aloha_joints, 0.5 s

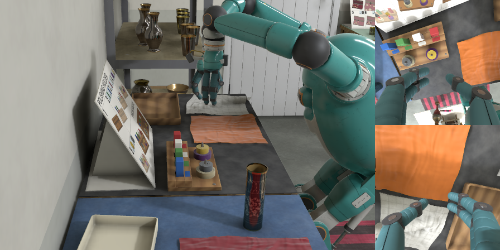R joints 145 45 -102 92 116 -74 50, 519 -11 107, 5 2 -100, 94 35 6, 37, tips 0 -27 145, 12 28 146, -12 27 146. L joints 150 85 -101 98 -65 96 -61, 503 296 202, 1 2 -100, -23 -97 -2, 31, tips 0 25 145, 12 -24 147, -12 -24 147. Torso joints 344. Base. Camera 525 1621 661, 4 -92 -38, -100 -4 1
[2.617, 1.483, -1.768, 1.716, -1.139, 1.680, -1.069, 0.25, 0.000, 0.025, 0.145, 0.012, -0.024, 0.147, -0.012, -0.024, 0.147, 2.532, 0.789, -1.776, 1.605, 2.019, -1.290, 0.868, 0.30, 0.000, -0.027, 0.145, 0.012, 0.028, 0.146, -0.012, 0.027, 0.146, 0.344, 0.000, 0.000, 0.000]

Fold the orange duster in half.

[2.563, 1.472, -1.730, 1.902, -1.175, 1.596, -1.251, 0.25, 0.000, 0.025, 0.146, 0.012, -0.024, 0.147, -0.012, -0.024, 0.147, 2.615, 0.857, -1.881, 1.998, 1.878, -1.105, 1.436, 0.22, 0.000, -0.025, 0.146, 0.012, 0.024, 0.146, -0.012, 0.024, 0.146, 0.344, 0.000, 0.000, 0.000]
